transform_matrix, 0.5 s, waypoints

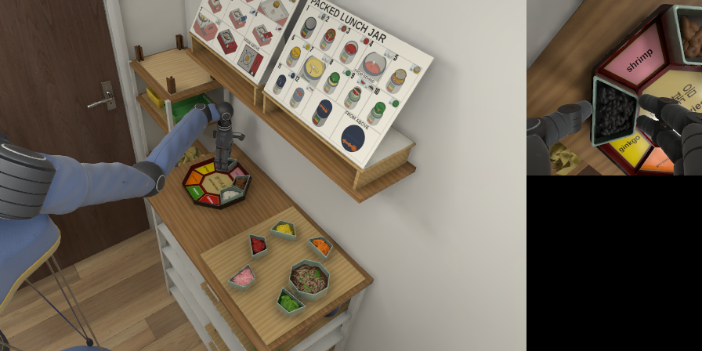R 982 -161 51, 0 0 -100, -96 -28 0, 59, tips 0 -40 176, 15 41 178, -15 41 178. Base. Camera -258 -966 1369, 65 32 -69, 48 -88 4
matrix: 0.278 -0.960 0.005 0.982 -0.960 -0.278 -0.001 -0.161 0.002 -0.004 -1.000 0.051; gripper: 0.059; thumb: 0.000 -0.040 0.176; index: 0.015 0.041 0.178; middle: -0.015 0.041 0.178
base: 0.000 0.000 0.000

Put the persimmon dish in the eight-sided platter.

matrix: 0.535 -0.837 0.111 0.954 -0.842 -0.539 -0.003 -0.225 0.063 -0.092 -0.994 0.098; gripper: 0.073; thumb: 0.000 -0.049 0.176; index: 0.015 0.047 0.178; middle: -0.015 0.047 0.178
